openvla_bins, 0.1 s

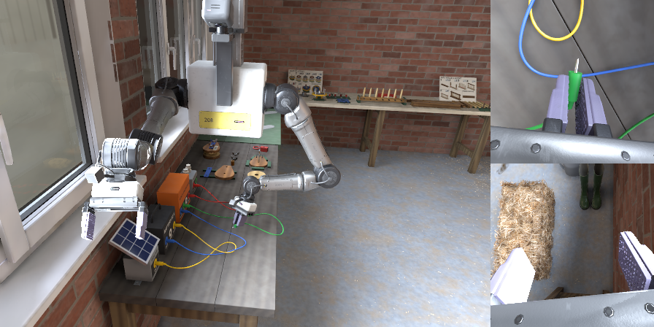R -270 143 696, 3 94 -34, -100 0 -9, 94. L -28 256 1470, -31 94 13, -69 -32 65, 12. Base. Camera 919, 3 -91 -42

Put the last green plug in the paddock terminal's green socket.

128 128 128 128 128 128 255 119 119 145 129 136 132 0 128 128 128
